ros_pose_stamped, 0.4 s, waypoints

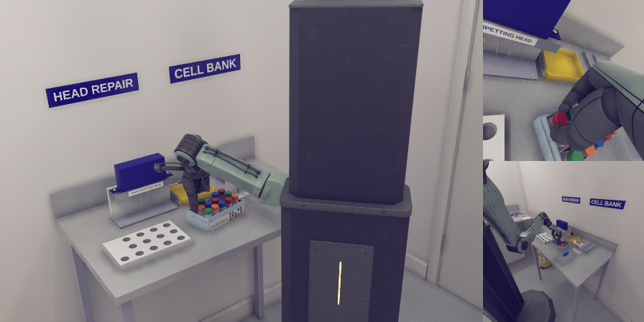R 251 472 69, 0 -1 -100, 98 21 -1, 12, tips 19 34 149, 21 77 150, 8 54 76, -13 51 68. Base. Camera -1081 -27 821, 89 23 -40, 23 -97 -4
pose: {position: {x: 0.2512, y: 0.4718, z: 0.0693}, orientation: {x: 0.630, y: 0.777, z: -0.004, w: 0.000}}
gripper: {position: 0.0121}
thumb: {thumb_x: 0.0193, thumb_y: 0.0343, thumb_z: 0.1486}
index: {index_x: 0.0213, index_y: 0.0770, index_z: 0.1497}
middle: {middle_x: 0.0082, middle_y: 0.0541, middle_z: 0.0761}
ring: {ring_x: -0.0134, ring_y: 0.0505, ring_z: 0.0683}
base: {forward: 0.0000, left: 0.0000, turn_left: 0.000}

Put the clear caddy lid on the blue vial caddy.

pose: {position: {x: 0.2511, y: 0.4715, z: 0.0699}, orientation: {x: 0.630, y: 0.777, z: -0.004, w: 0.000}}
gripper: {position: 0.0202}
thumb: {thumb_x: 0.0193, thumb_y: 0.0289, thumb_z: 0.1486}
index: {index_x: 0.0203, index_y: 0.0831, index_z: 0.1496}
middle: {middle_x: 0.0082, middle_y: 0.0533, middle_z: 0.0861}
ring: {ring_x: -0.0133, ring_y: 0.0486, ring_z: 0.0781}
base: {forward: 0.0003, left: 0.0000, turn_left: 0.000}
